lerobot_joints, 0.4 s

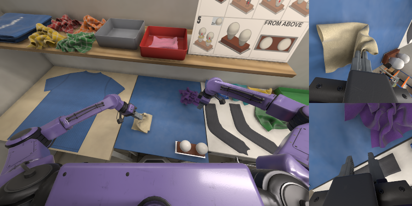R joints 91 61 67 97 -69 -81 1, 501 -326 68, 0 0 -100, 86 -52 0, 34. L joints 44 56 112 111 -64 -68 46, 406 96 67, -12 -65 -75, -15 -74 66, 3. Torso joints 752. Base. Head 0 57. Camera 120 0 694, 54 0 -84, 0 -100 0
{"right_j1.pos": 91.3, "right_j2.pos": 61.1, "right_j3.pos": 67.2, "right_j4.pos": 97.3, "right_j5.pos": -68.8, "right_j6.pos": -81.5, "right_j7.pos": 0.9, "right_grip.pos": 36, "left_j1.pos": 44.0, "left_j2.pos": 56.2, "left_j3.pos": 112.1, "left_j4.pos": 110.6, "left_j5.pos": -64.1, "left_j6.pos": -68.3, "left_j7.pos": 46.2, "left_grip.pos": 3, "t1.pos": 752.2, "forward.pos": 0.0, "left.pos": 0.0, "turn_left.pos": 0.0, "pan.pos": 0.0, "tilt.pos": 57.4}

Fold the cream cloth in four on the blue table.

{"right_j1.pos": 91.3, "right_j2.pos": 61.1, "right_j3.pos": 67.2, "right_j4.pos": 97.2, "right_j5.pos": -68.9, "right_j6.pos": -81.4, "right_j7.pos": 0.9, "right_grip.pos": 36, "left_j1.pos": 37.5, "left_j2.pos": 57.0, "left_j3.pos": 115.0, "left_j4.pos": 102.8, "left_j5.pos": -52.0, "left_j6.pos": -65.9, "left_j7.pos": 28.0, "left_grip.pos": 5, "t1.pos": 752.3, "forward.pos": 0.0, "left.pos": 0.0, "turn_left.pos": 0.0, "pan.pos": 0.1, "tilt.pos": 57.4}
